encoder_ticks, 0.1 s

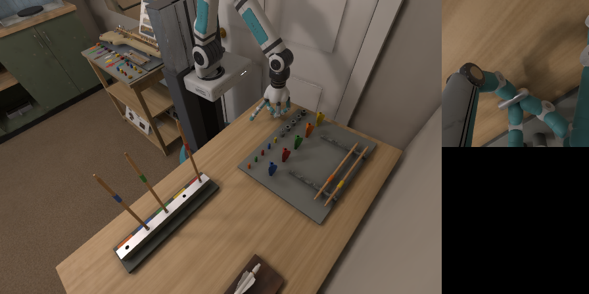R joints 1 8 129 -3 43 14, 454 -13 21, 0 -4 -100, 98 -21 0, 10, tips 0 -12 133, 106 -34 135, 8 11 132, -7 11 133, -106 -34 135. Torso joints 530. Base. Camera 837 -693 718, -49 42 -76, 74 66 -11
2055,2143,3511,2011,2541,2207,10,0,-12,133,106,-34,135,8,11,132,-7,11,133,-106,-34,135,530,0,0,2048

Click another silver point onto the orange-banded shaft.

2050,2164,3431,2004,2589,2203,0,0,-9,131,103,-33,137,7,9,130,-6,9,131,-103,-33,137,530,0,0,2048
